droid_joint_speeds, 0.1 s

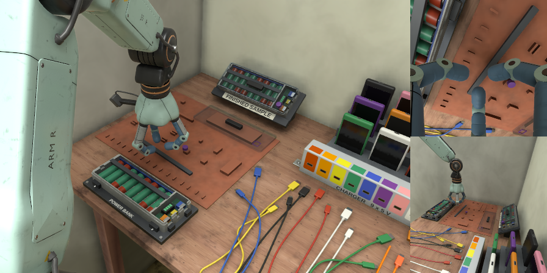R joints 21 15 108 5 46 24, 410 -161 53, 1 -1 -100, 66 -75 1, 25, tips 0 -21 133, 18 10 133, -18 10 133. Torso joints 150. Camera -254 -161 608, 78 -12 -62, -13 -99 4

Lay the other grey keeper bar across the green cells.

[0.04, 0.29, -0.34, 0.04, 0.10, -0.04, 0.82, 0.000, 0.000, 0.000, 0.000, 0.000, 0.000, 0.000, 0.000, 0.000, 0.000]
